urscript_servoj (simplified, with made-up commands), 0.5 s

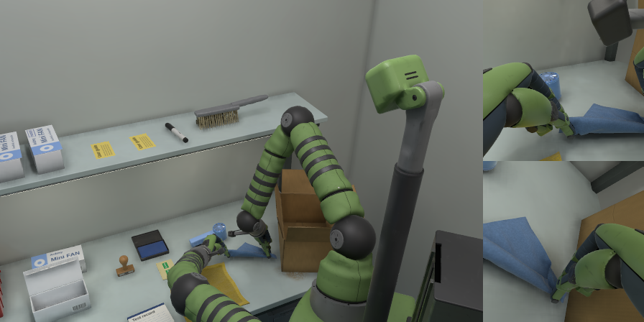R joints 42 45 12 125 -105 64 138, 366 -510 25, -36 -2 -93, 18 -98 -5, 0, tips 16 35 146, 14 49 145, 7 36 68. L joints -21 103 32 52 -135 -17 97, 508 -450 27, -36 -52 -78, -51 81 -30, 0, tips 16 -39 145, 14 -53 145, 7 -33 71. Torso joints 533. Camera 14 813 1283, 28 -80 -53, -94 -34 1
right: servoj([0.7377, 0.7849, 0.2169, 2.1895, -1.8394, 1.1127, 2.4104])
right: rq_move(255)
right: set_thumb([0.016, 0.035, 0.146])
right: set_index([0.014, 0.049, 0.145])
right: set_middle([0.007, 0.036, 0.068])
left: servoj([-0.3677, 1.7911, 0.5532, 0.9147, -2.3538, -0.2990, 1.6873])
left: rq_move(255)
left: set_thumb([0.016, -0.039, 0.145])
left: set_index([0.014, -0.053, 0.145])
left: set_middle([0.007, -0.033, 0.071])
set_torso([0.533])

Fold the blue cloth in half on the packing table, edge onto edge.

right: rq_move(221)
right: set_thumb([0.015, 0.017, 0.147])
right: set_index([0.015, 0.064, 0.144])
right: set_middle([0.007, 0.034, 0.079])
left: set_thumb([0.015, -0.050, 0.144])
left: set_index([0.016, -0.041, 0.140])
left: set_middle([0.007, -0.033, 0.069])
